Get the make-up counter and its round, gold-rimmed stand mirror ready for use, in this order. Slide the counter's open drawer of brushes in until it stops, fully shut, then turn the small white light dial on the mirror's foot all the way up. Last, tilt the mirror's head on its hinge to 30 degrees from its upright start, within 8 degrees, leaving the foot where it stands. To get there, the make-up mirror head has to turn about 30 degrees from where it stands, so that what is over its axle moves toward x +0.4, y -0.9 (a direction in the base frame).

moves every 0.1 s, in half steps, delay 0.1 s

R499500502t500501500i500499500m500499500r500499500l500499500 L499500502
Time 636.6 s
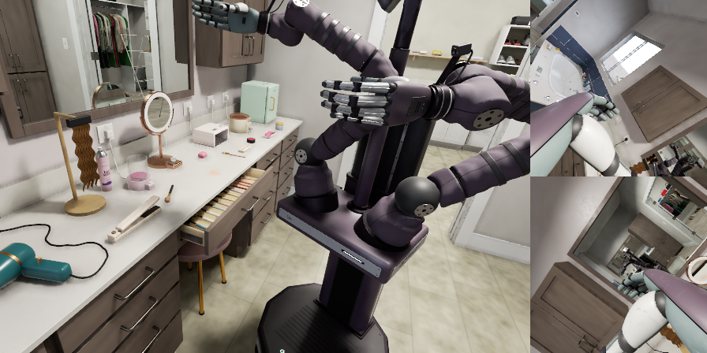C526 R459485481422493438438493578114t515476637i521609641m504609641r487610636l472611618e591530459 L537518394418500557557497582114t515524637i521391641m504391641r487390636l472389618e681538416

R495506506501500498500t500511502i500488500m500488500r500488500l501490503 L494504503498500499500
R489512512503498495500 L485512508494500499500
R476528524508498489500t500517502i500489500m500488500r500488500l500485501 L464528517484500496500
R464546538512496481500t500514500i500488500m500488500r500488500l500488500e475470523 L443546527476502494500
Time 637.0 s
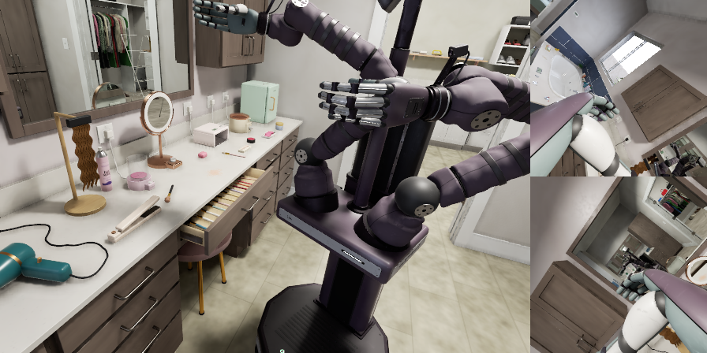C526 R458486482422495437438493578097t515486639i521598641m504599641r487599636l473601621e591530459 L536519394418501557557498582114t515524637i521391641m504391641r487390636l472389618e681537415

R453564550517494475500t500512500i500488500m500488500r500488500l500490499e457462522 L425562535468504492500
R446576560522492471500t500510500i500488500m500488500r500488500l500489500e447454533 L416572540464504490500
R441580564526492468500t500511500i500488500m500488500r500488500l500488500e439450538 L412580542461504489500
R441584566527490469500t500511500i500488500m500488500r500488500l500488500e435448547 L414584543461506489500
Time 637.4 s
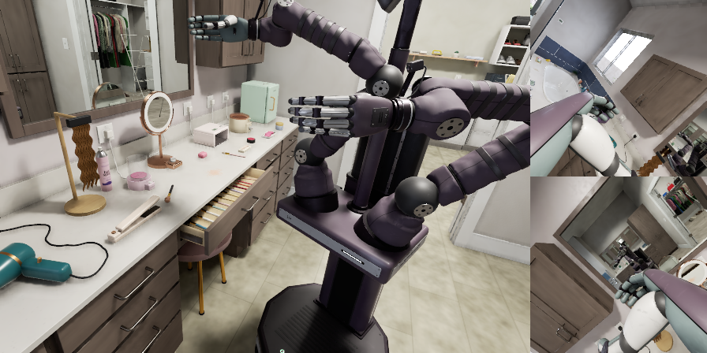C526 R450499490426515435434494574068t515501640i521584641m504584641r488585636l473586621e584523464 L523531400420517557559511580114t515524637i521391641m504391641r487390636l472389618e673530412

R442584567527488471500t500508500i500488500m500488500r500489500l500495500e433450555 L416588544461508489500
R442584567528486472500t500505500i500495500m500495500r500495500l500495500 L417590542460510490500
R444584568528486472500t500499500i500499500m500499500r500496500l500496500 L421592542460512490500
R444584568529484475500t500502500i500496499m500498499 L424594541461512489500
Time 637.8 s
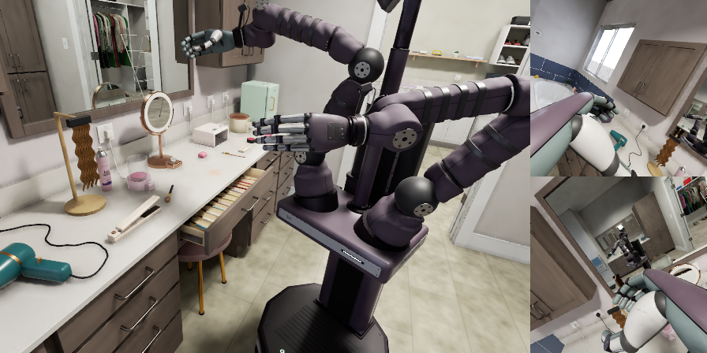C526 R440515502436539434427494568045t515512640i521572641m504572641r488573636l473576621e573514474 L508548408424537554564527572114t515524637i521391641m504391640r487390636l472389618e657519410

R447586567530482477500t499500500i500498500m500498500 L430598542461514489500
R449586568529482479500t500503500 L433600542463516489500
R451586567531480480500t500508499i500496499m500498500e422480567 L439604543463518489500
R453586568530478482500t501518497i500491497m500495498 L444606543465520489500
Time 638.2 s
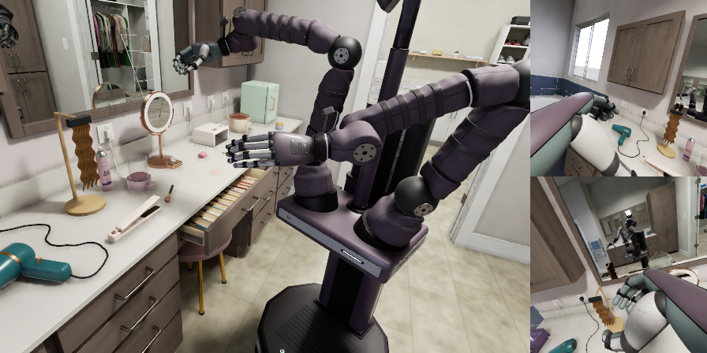C526 R431532515450560437419494558043t515512640i521570641m504571641r488571636l473574621e559508488 L495567415433555550573538557114t515524637i521391641m504391640r487390636l472389618e637511409

R457586570531476484500t500499500i500501500m499500500 L451608542465524489500
R458586571532476487500t500494501m500502501 L456610545467526490500
R461588570531476489500m500503501 L465614545466528491500
R464588569530474491500 L471616546470528493500
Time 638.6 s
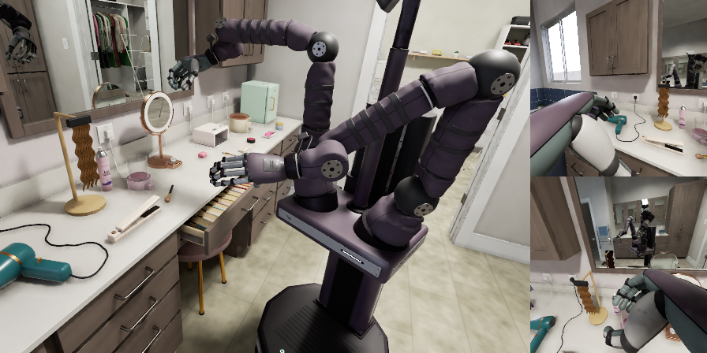C526 R423549528466576444410492544039t515515640i521569640m504570641r488571636l473574621e545506502 L486588423445570545583542536114t515524637i521391641m504391640r487390636l472389618e615509409

R466590570529472493500 L480616546471530494500
R468588569530470495500 L486616549473532495500
R472590571529470497500 L493616548472534497500
R474590572528470499500 L498618551474536498500
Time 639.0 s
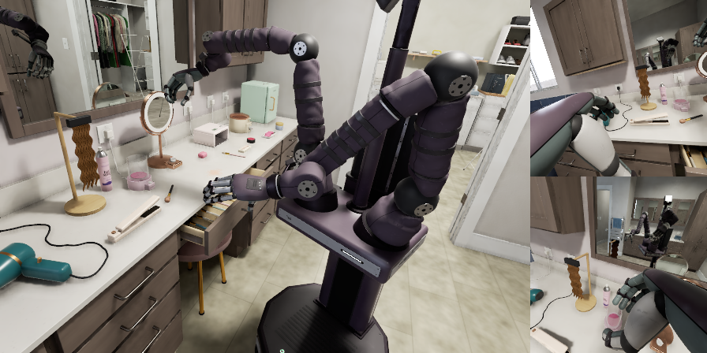C526 R417567541479587454404490525041t515514640i521570640m504570640r488571636l473574621e532508515 L482610432456580541589543511114t515524637i521391641m504391640r487390636l472389618e595511408

R476590571527470501500 L504616552476536499500
R478590572529470501500 L508616554479536500500
R482590574528470503500 L511614556480536503500
R482590572527470505500 L515614558479538505500
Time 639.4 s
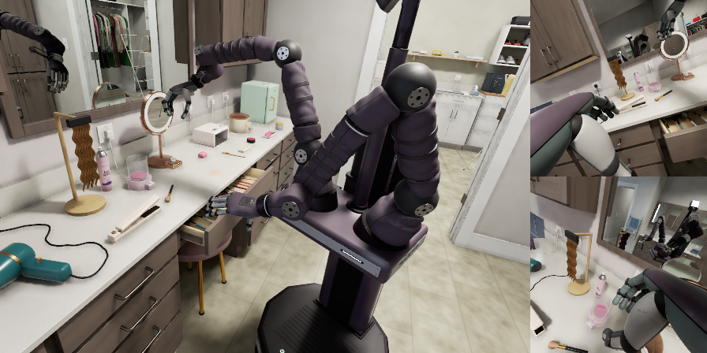C526 R412584555487594467401488504041t515514640i521570640m504570640r488571636l473574621e520514526 L483632441466586537589543484114t515524637i521391641m504391640r487390636l472389618e576518408

R484592573524470506500 L519614559481538506500e404562520
R486592574524470506500e450552562 L520614560481538506500
R487594572523470508500 L521612563483538507500
R489592573522470509500 L521610563482538509500
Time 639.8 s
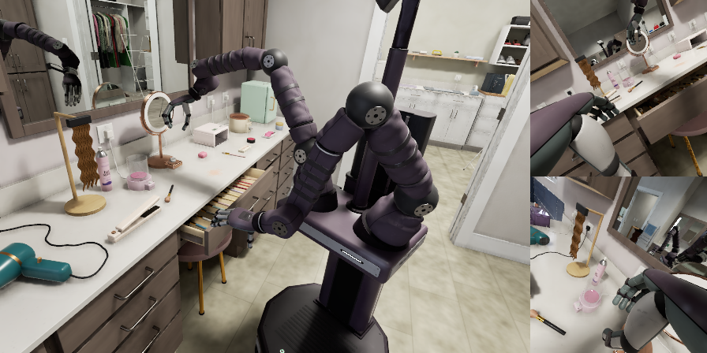C526 R409601569490597480402486483041t515514640i521570640m504570640r488571636l473574621e510522536 L486654452471590534580542458114t515524637i521391641m504391641r487390636l472389618e558529410

R489592573522470509500 L523608564483538511500
R491592574522470509500 L524608567483538511500
R491594574521470511500 L526608568485538512500e430586551
R491594572519470510500 L525608569484538514500
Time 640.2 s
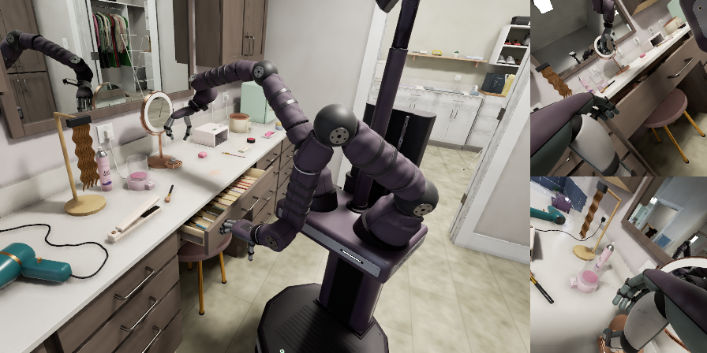C526 R406619583487599491409485463041t515514640i521570640m504570640r488571636l473574621e503533548 L490674464473591530565540435114t515524637i521391641m504391640r487390636l472389618e544544416

R492590571519474510500 L524604567484536514500
R495582565517476511500 L521596563485532512500
R495564552513482509500 L518576552487526511500
R499546536510486507500 L514554537491520509500
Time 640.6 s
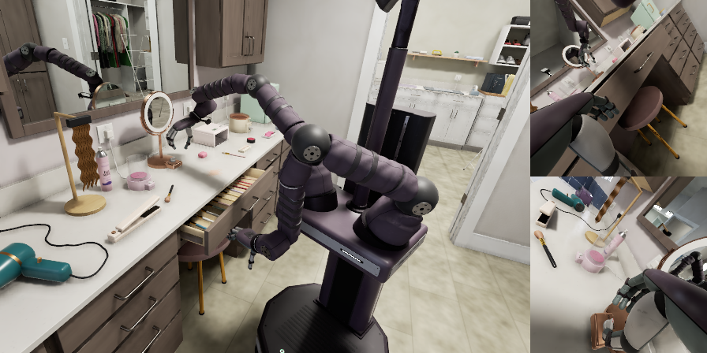C526 R404635596482598499417484446041t515514640i521570640m504570640r488571636l473574621e497547558 L494693476473592527545537419114t515524637i521391641m504391640r487390636l472389618e533559427

R500524521 L509530521
hold
R502500501
hold
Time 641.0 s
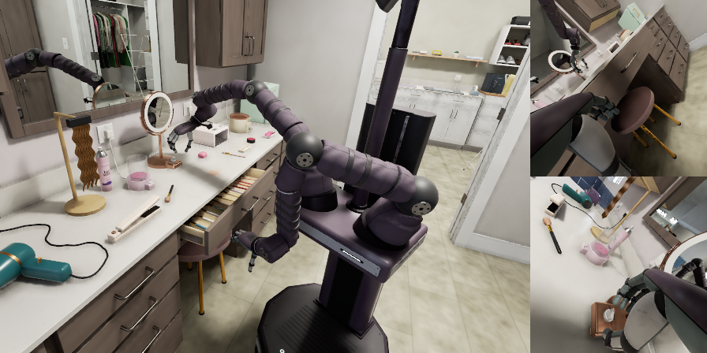C526 R403640600479598502420484442041t515514640i521570640m504570640r488571636l473574621e495554561 L495698479472592526539536415114t515524637i521391641m504391640r487390636l472389618e531566431

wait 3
R504496497
R505494498 L503496499
hold
hold
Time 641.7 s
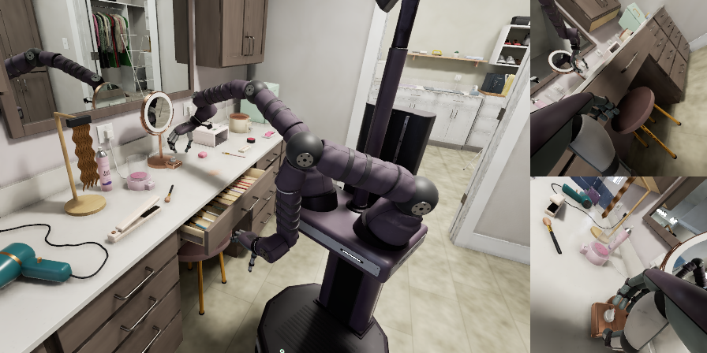C526 R404640600479598502420484442041t515514640i521570640m504570640r488571636l473574621e496554561 L495698479472592526539536415114t515524637i521391641m504391640r487390636l472389618e531566431

hold
R498500499 L491500504
R494502499 L477502509
R486504497 L462504516e497512514
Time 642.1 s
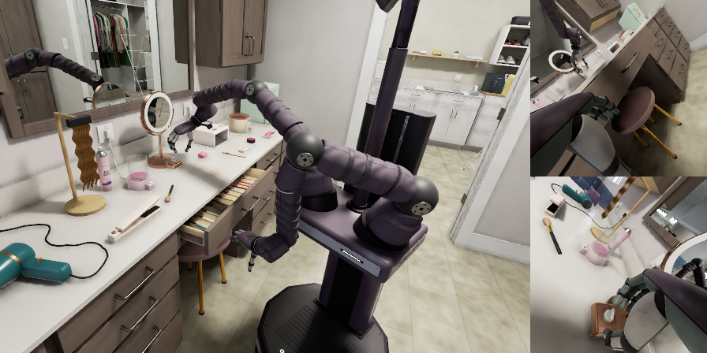C526 R403640600479598502420484442041t515514640i521570640m504570640r488571636l473574621e496554561 L494698480472592526539536415114t515524637i521391641m504391640r487390636l472389618e531566431

R481506497 L453506521e495518518
R479508498502498501500 L445504523e495518518
R479512498 L441502523
R479514498 L434498526
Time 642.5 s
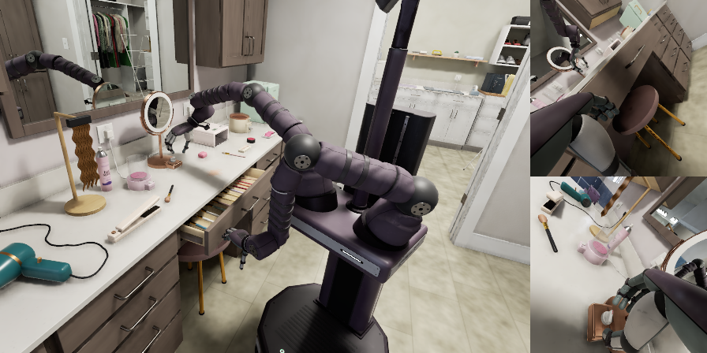C526 R400641600479598502420484442041t515514640i521570640m504570640r488571636l473574621e493557561 L485699483472592526539536415114t515524637i521391641m504391640r487390636l472389618e530568434

R479514498 L428498530
R480518499 L417498533
R482520500 L417498533l500498499
R486522497 L420498532500500500500l500497499
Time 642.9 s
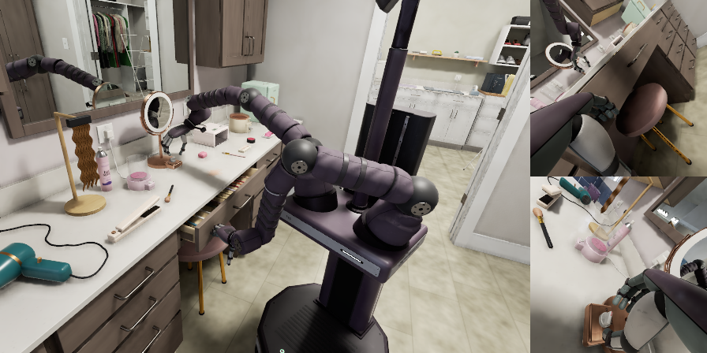C526 R395645599479598502421484441041t515514640i521570640m504570640r488571636l473574621e490562561 L471699489472592527539536415114t515524637i521391641m504391640r487390636l472390619e529573435

R489522499 L426496529e493536517
R494524499 L440496525
R496524500 L453496521l500497498
R499520497 L466498514
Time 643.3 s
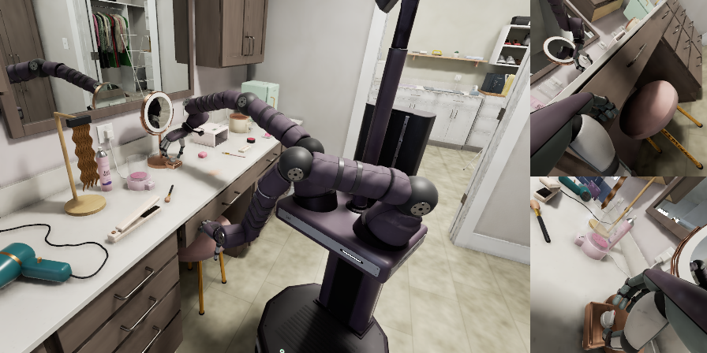C526 R393649599479598502421484441041t515514640i521570640m504570640r488571636l473574621e488567561 L459699494472592526539536415114t515525637i521391641m504391640r487390636l472390619e528579437

R501512498 L475498509l500498499
L486498506l500498499
L489498503
Ll499494497
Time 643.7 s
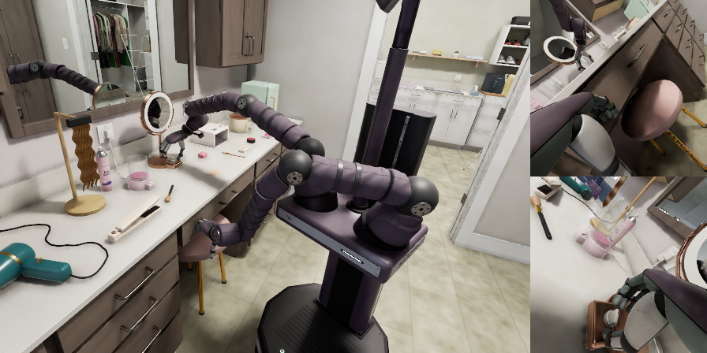C526 R393652599479598502421484441041t515514640i521570640m504570640r488571636l473574621e487569562 L455699496471592527538537415114t515525637i521391641m504391640r487390636l473393620e527582438

Ll499493496
R501500498 Ll499492496
Ll499492495
hold
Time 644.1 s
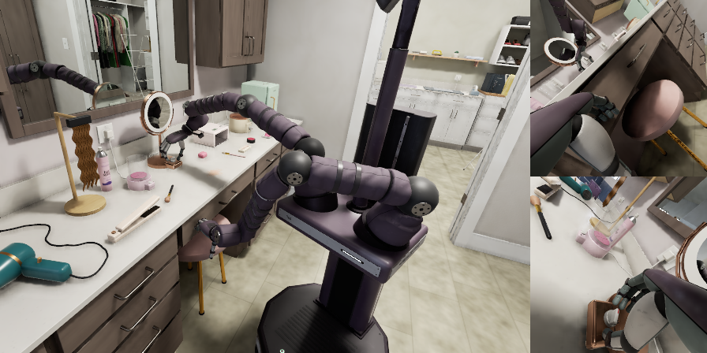C526 R393652599479598502421484441042t515514640i521570640m504570640r488571636l473574621e487569562 L455699496470591528537538415114t515525637i521391641m504391640r487390636l473393620e527582438

R501502498 Ll499493496
Ll498492496
R500502500t499499499 Ll498490495
Ll498491495
Ll498491496
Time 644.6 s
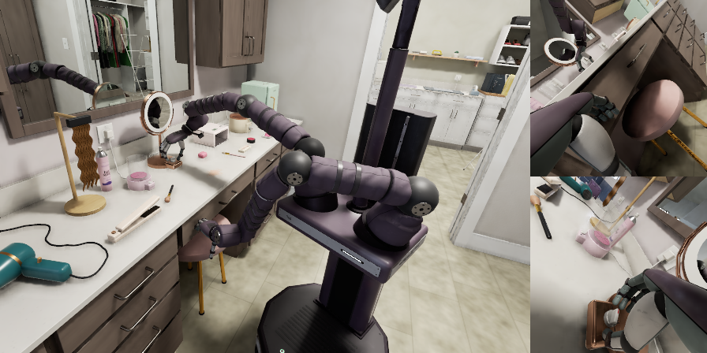C526 R393652599479598502421484441042t515513639i521570640m504570640r488571636l473574621e487569562 L455699496470591527537538415114t515525637i521391641m504391640r487390636l473392619e527582438

Ll498492496
Ll498490495
R501502498t500511501i500489500m500488500r500488500l500488500 L495496502l498492496
R501506498 L504496497l498492495
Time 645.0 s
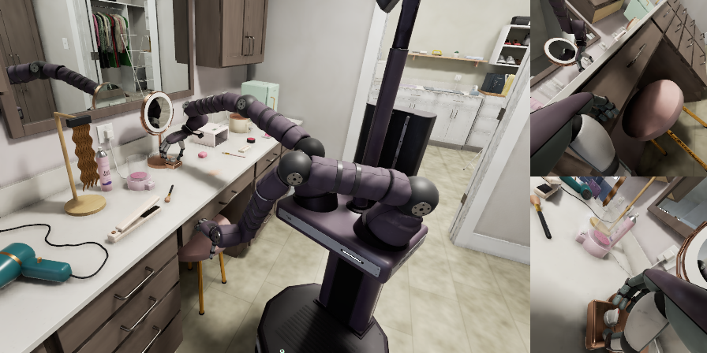C526 R393652599479598502421484441042t515513639i521570640m504570640r488571636l473573621e487569562 L455700495470591527537538415114t515525637i521391641m504391640r487390636l473392620e527582438

R501508498t500511501i500488500m500488500r500488500l500488500 L520492492l498492495
Rt501509500i500498500 L542488484l498491494
Rt501499500m500501500r500495500l500495500 L565486475l499496497
Rt501509498i499494498m500499499 L575482469l501500500
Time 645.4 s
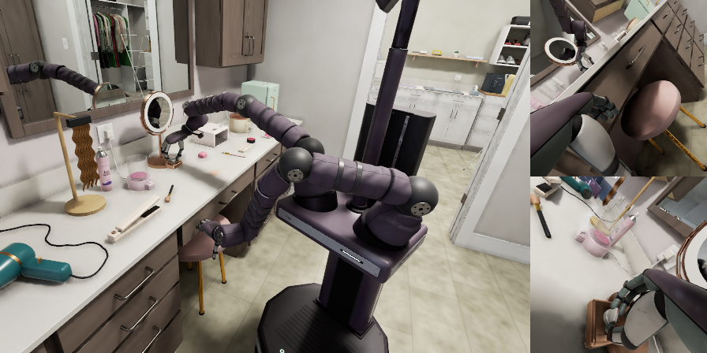C526 R393652600479598503420485441022t515522640i521562641m504557641r487557636l473560621e487569562 L460698494471592527538537415114t515525637i521391641m504391640r487390636l471387617e528579437

Rt502517495i499488495m500497498 L576474467l501502501
Rt503525493i499485494m500494497 L572470470
L559470477
Rt503524493i499484494m501493497r500498500l500499500 L542478484
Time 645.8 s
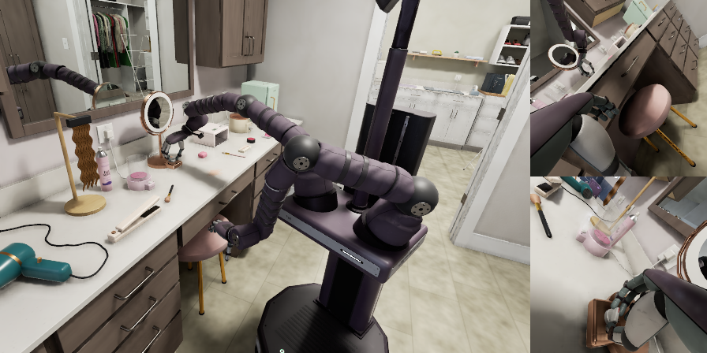C526 R393652600479598503420485441020t514524639i521560640m504557640r488554636l473557621e487569562 L473694488471592527539537415114t515524637i521391641m504391640r487390636l472392620e530569434

Rm501493498 L525486491e507480504
Rr500499500 L514494496
Rl500499500
hold
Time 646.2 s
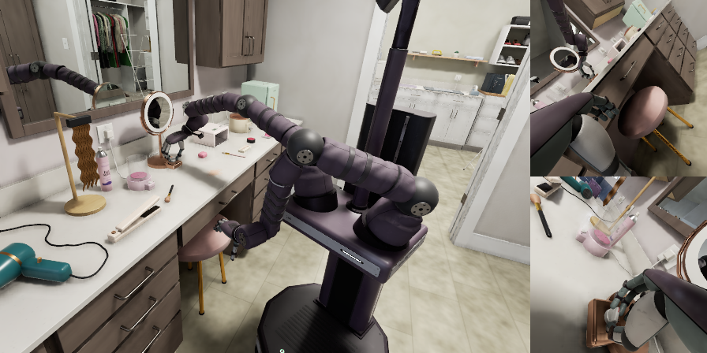C526 R393652600479598503420485441019t514524639i522560640m504557640r488553636l473556621e487569562 L477692487471592527539536415114t515524637i521391641m504391640r487390636l472392620e531565434

hold
R500506496500506500500
R498506495498512499500
R498504495498524499500
R498504495498532499500t505524493m500492496
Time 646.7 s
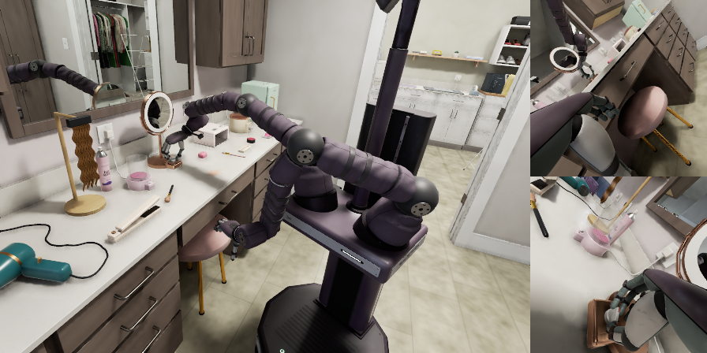C526 R393652600480598503418485445019t513524639i522560640m504557640r487553636l473555621e487568561 L477692487472592526539536415114t515524637i521391641m504391640r487390636l472392620e531565434

R501504494498540499500 L501498498
R501504494496544498500
R501504494496546500500
R503504495496548500500
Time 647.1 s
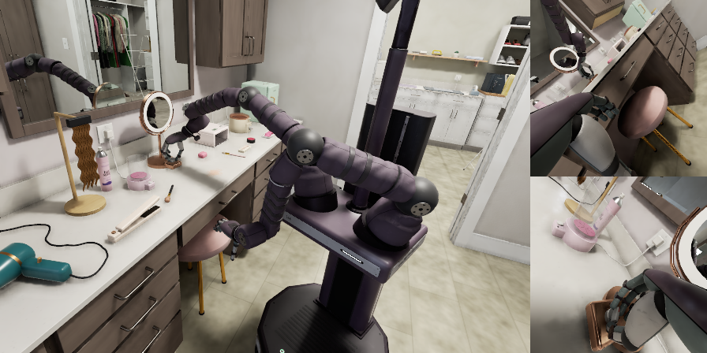C526 R392653599482598507407485467018t514525639i522560640m503557640r487553636l473555621e489560559 L477692486472592526539536415114t515524637i521391641m504391640r487390636l472392620e531565434

R503504495496548498500
R502504496496548498500
R502504496498546499500t504522494m501491496
R502506496498546499500
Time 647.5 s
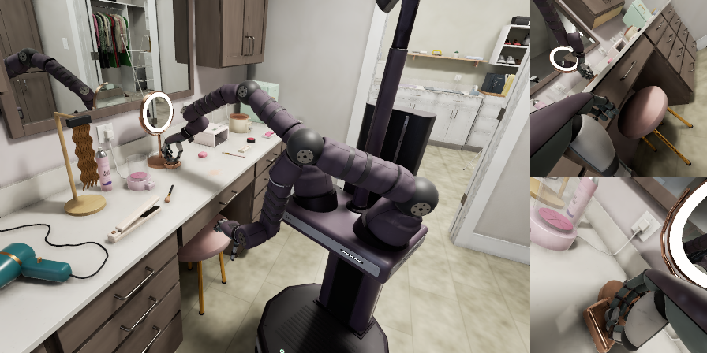C526 R392652599484598510401484496018t515525639i523560640m503557640r487553636l473555621e488553553 L477692486472592527539536415114t515524637i521391641m504391640r487390636l472392620e531564434

R502506496497546501500
R502506496496546500500
R502506496496548500500
R502506496496548498500
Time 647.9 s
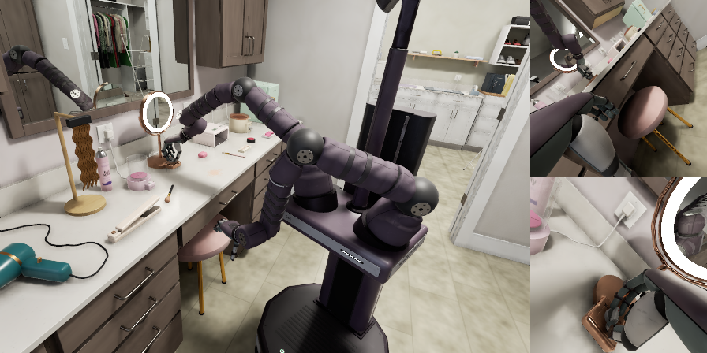C526 R392652599487598512404484524018t515525639i523560640m503557640r487553636l473555621e484550544 L477692486472592527539536415114t515524637i521391641m504391640r487390636l472392620e531564434

R502508496498548499500
R502508496497546501500m501490495
R504506497497546501500 L502498501
R503506499497546501500
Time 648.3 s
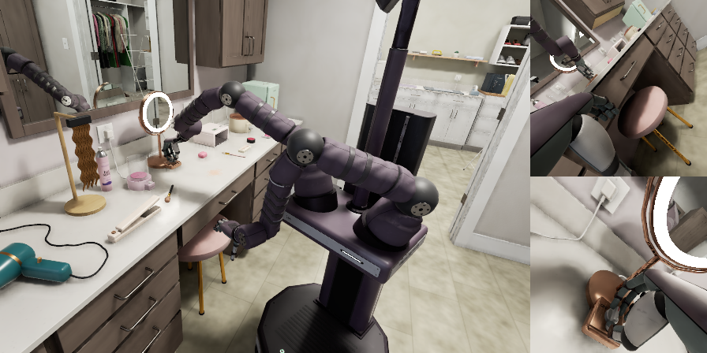C526 R392653598490599514415484551018t515525639i523560640m503557640r487553636l473555621e474552527 L477692486472592527539536415114t515524637i521391641m504391640r487390636l472392620e531564434

R501506498498548499500
R501506498499548502500
R499504497499548502500
R499504497499546502500
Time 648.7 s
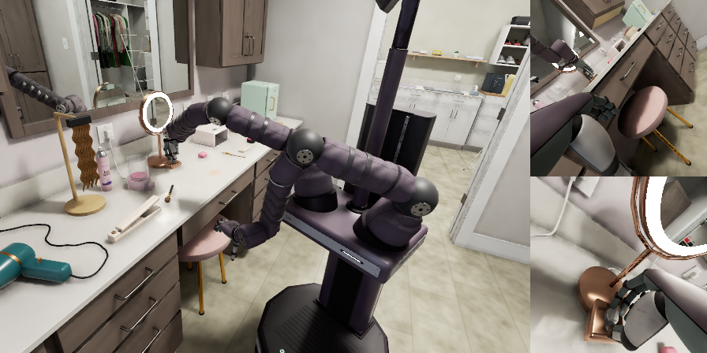C526 R392653599493599515434485573018t516525639i523560640m503557640r487553636l473555621e465564508 L477692486472592527539536415114t515524637i521391641m504391640r487390636l472392620e531564434

R499504497499546502500
R499504497499548502500
R499504497498548504500
R501504498498548504500
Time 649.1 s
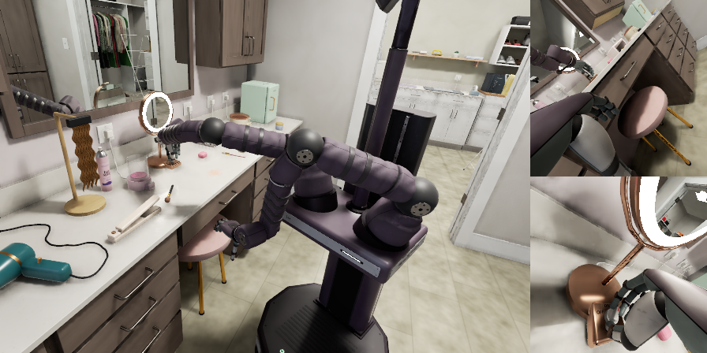C526 R391653598497599515458485589018t516525639i523560640m503557640r487553636l473555621e461579498 L477692486472592526539536415114t515524637i521391641m504391640r487390636l472392620e531564434

R501504498498548504500
R501504498499546502500
R500504500501544503500
R502504501501542503500t501521494i497484494
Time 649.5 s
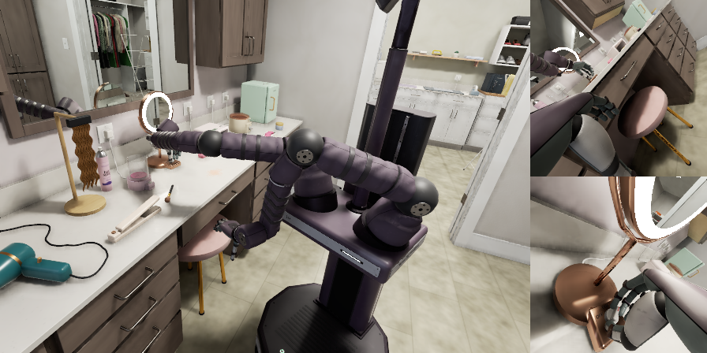C526 R391653598499599516485484598018t516525639i523560640m503557640r487553636l473555621e459590497 L477692486472592527539536415114t515524637i521391641m504391640r487390636l472392620e532564434

R504504502499534502500
R504504500499526502500m502489494
R506504501
R506504501499508502500
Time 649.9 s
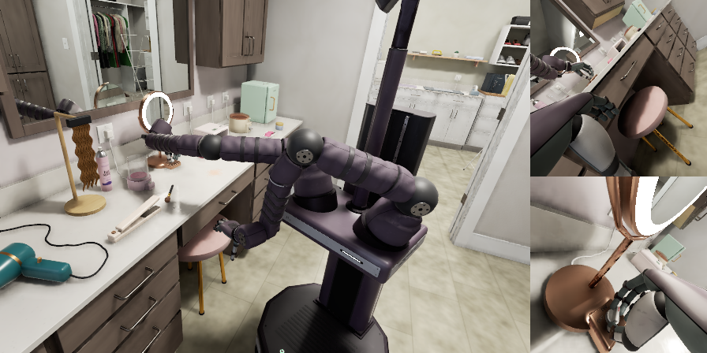C526 R390653598501599516504484599018t512525639i522559640m504559640r487553636l473555621e459595502 L477692486472592527539536415114t515524637i521391641m504391640r487390636l472392620e531564434

Rt507521494m501487494
hold
hold
hold
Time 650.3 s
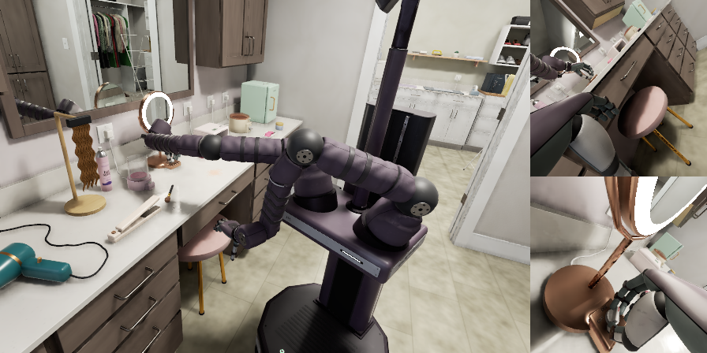C526 R390653598501599516505484599019t512525639i522559640m504559640r487553636l473555621e459596503 L477692487472592527539536415114t515524637i521391641m504391640r487390636l472392620e531564434

hold
Rt508522494
hold
R506504501
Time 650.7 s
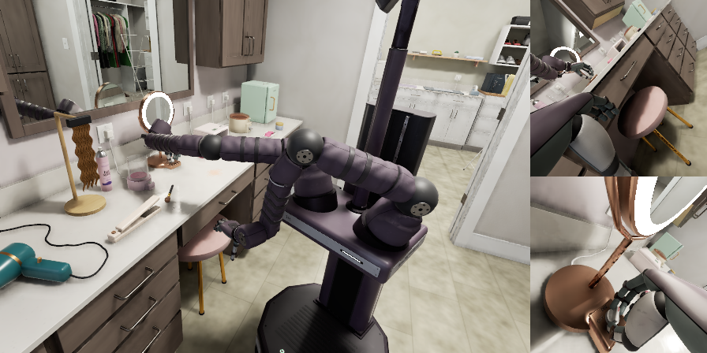C526 R390653598501599516505484599019t513525639i522559640m504559640r487553636l473555621e459596503 L477692487472592527539536415114t515524637i521391641m504391640r487390636l472392620e531564434

hold
hold
hold
hold
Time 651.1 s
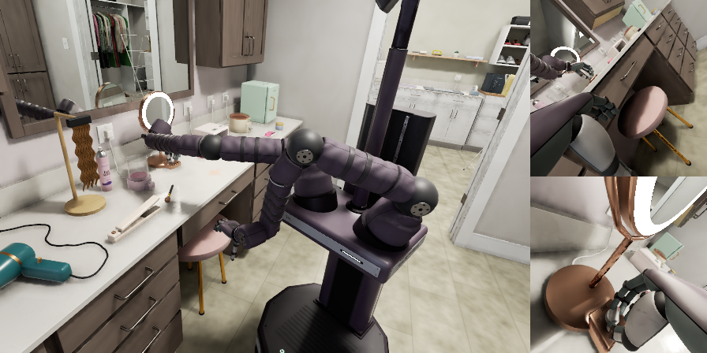C526 R390653598501599516505484599019t513525639i522559640m504558640r487553636l473555621e459596503 L477692486472592527539536415114t515524637i521391641m504391640r487390636l472392620e531564434

Rt508522494
hold
Rt506514497i498490497m500492497
R504502500t501503499i499498499m500498499
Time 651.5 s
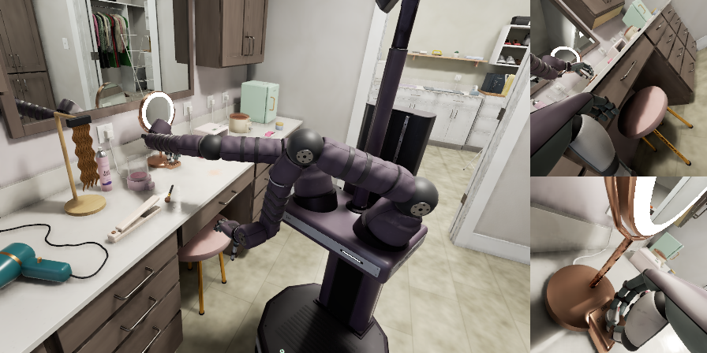C526 R390653598501599516505484599019t514525639i522559640m504558640r487553636l473555621e459596503 L477692486472592527539536415114t515524637i521391641m504391640r487390636l472392620e531564434

R504500500t500498500i500501500m500502500r500502500l500502500
Rt500496500i500503500m500504500r500504500l500504500
R504496500t500494500i500506499m500507500r500509500l500509500
R504494500t501492501i499508500m500509501r500510500l500510500
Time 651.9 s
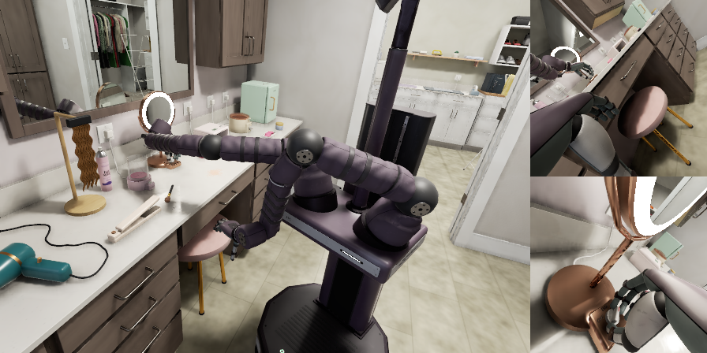C526 R390653598501599516505484599024t513523638i523562641m504561640r487556636l473558621e459596503 L477692487472592527539536415114t515524637i521391641m504391640r487390636l472392620e531564434

R504490500t502492501m500505501r500510500l500509500
R505484498500498500500t502494501i499502501r500507500l500507500
R508476497500492500500t501498500
R516464495499480502500t500501500
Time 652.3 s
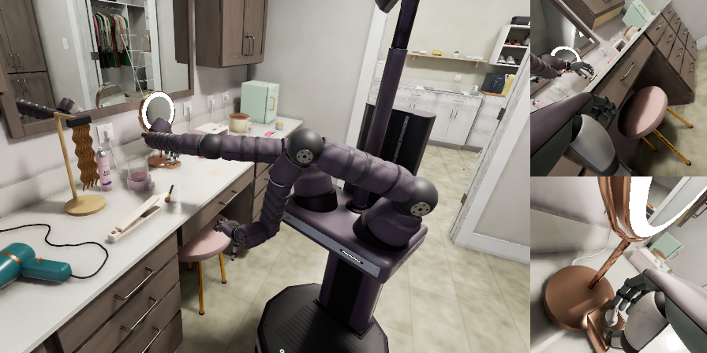C526 R391651598501599515505485599039t515514640i522568641m504567641r487567636l473569621e459595503 L477692487472592527539536415114t515524637i521391641m504391640r487390636l472392620e532564434

R528450494501470503500t500502500e505452444
R538432493505464507500e511428431
R541414495511462513500t500501500e518412431
R544400498516462517500
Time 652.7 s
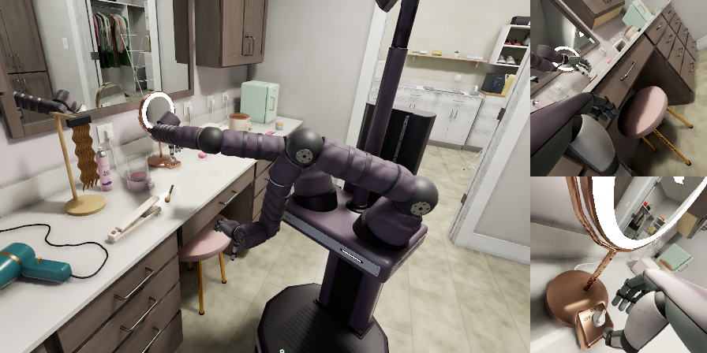C526 R395642597495598517487483598037t515516640i521568641m504567641r487568636l473570621e460586493 L477692486472592527539536415114t515524637i521391641m504391640r487390636l472392620e531564434

R542388502519464519500
R540380505521468520500
R534376509520470522500
R527374509522470523500
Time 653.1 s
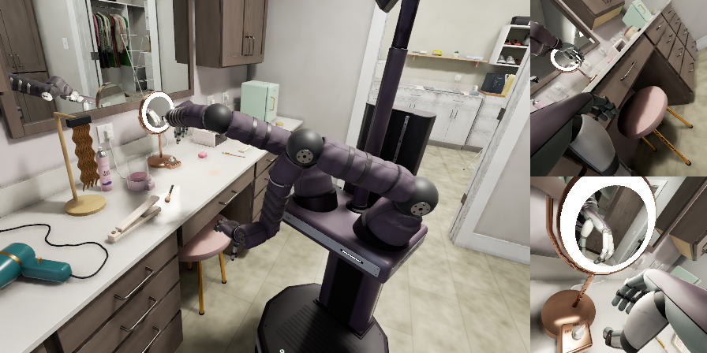C526 R401621598479594525469469590036t515516639i521568641m504567641r487568636l473570621e467564484 L477692487472592527539536415114t515524637i521391641m504391640r487390636l472392620e531564434

R519374512522472523500
R510374512524472524500
R501374512522470523500
R487376511523468521500
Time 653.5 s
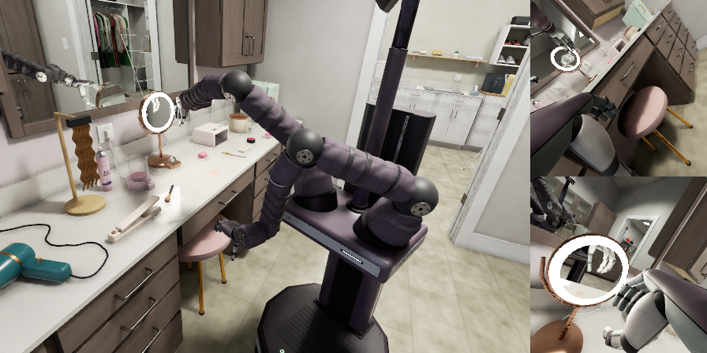C526 R402598601460586533459452577036t515516639i521568641m504567641r487568636l473570621e481538489 L477692487472592527539536415114t515524637i521391641m504391640r487390636l472392620e531564434

R475382509522466518500
R456392506522464514500
R445406505519464508500
R442426503516464499500
